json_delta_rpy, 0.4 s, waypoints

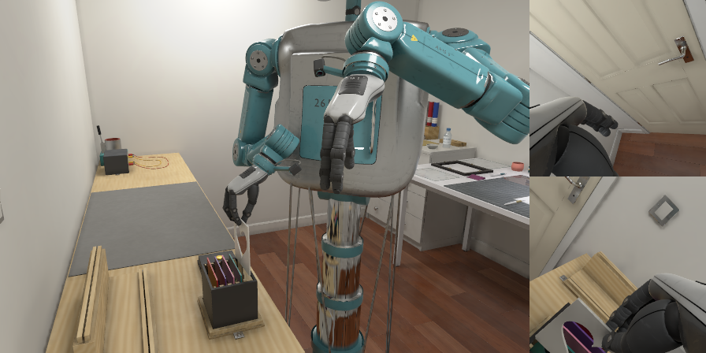R 277 -197 266, 5 -6 -100, 74 -67 8, 0, tips 15 41 124, 21 54 125, 4 54 126. L 526 108 489, 0 0 -100, -100 0 0, 96, tips 15 12 123, 21 -106 124, 4 -106 125. Base. Camera 1050 232 635, -87 -41 -28, -42 91 -1

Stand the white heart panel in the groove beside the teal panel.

{"right": {"position": {"x": 0.5, "y": -0.3, "z": -7.3}, "rotation": {"roll": -1.3, "pitch": 1.2, "yaw": -1.3}, "thumb": {"thumb_x": 1.7, "thumb_y": 14.5, "thumb_z": -5.4}, "index": {"index_x": -0.8, "index_y": -8.9, "index_z": -3.6}, "middle": {"middle_x": 0.3, "middle_y": -5.7, "middle_z": -2.7}}, "left": {"position": {"x": -0.3, "y": -0.3, "z": -0.4}}, "base": {"forward": -0.3, "left": -0.1, "turn_left": 0.0}}
